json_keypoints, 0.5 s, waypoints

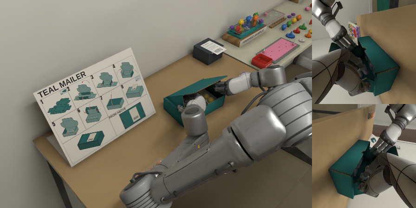R 551 -86 96, 87 3 -50, -4 100 0, 0, tips 17 40 134, 24 54 135, 6 56 133, -11 63 131. L 544 110 94, 86 4 -50, -4 100 1, 20, tips 16 -32 134, 25 -69 136, 7 -69 136, -12 -71 132. Base. Camera -121 698 916, 61 -41 -68, -56 -83 0
{"right": {"points": [446.9, -89.2, 155.3, 551.4, -95.5, 95.8, 550.7, -75.5, 95.8], "thumb": [16.8, 39.9, 133.7], "index": [24.0, 54.0, 135.4], "middle": [5.8, 56.3, 133.5], "ring": [-11.3, 63.5, 130.7]}, "left": {"points": [440.5, 105.8, 154.4, 543.5, 130.3, 94.4, 545.0, 90.0, 94.0], "thumb": [15.5, -32.2, 134.0], "index": [24.8, -68.6, 135.6], "middle": [6.8, -68.8, 135.5], "ring": [-11.6, -71.0, 131.6]}, "base": [0.0, 0.0, 0.000]}

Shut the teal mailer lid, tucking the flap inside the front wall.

{"right": {"points": [446.9, -89.2, 154.9, 551.4, -95.5, 95.4, 550.7, -75.5, 95.4], "thumb": [14.8, 51.8, 129.7], "index": [22.2, 44.6, 131.4], "middle": [6.6, 55.9, 133.4], "ring": [-11.4, 63.9, 130.8]}, "left": {"points": [409.2, 117.3, 179.8, 508.4, 147.0, 114.5, 511.0, 98.6, 114.4], "thumb": [14.5, -27.1, 134.1], "index": [24.8, -73.6, 135.6], "middle": [6.8, -73.8, 135.5], "ring": [-11.5, -74.0, 131.4]}}
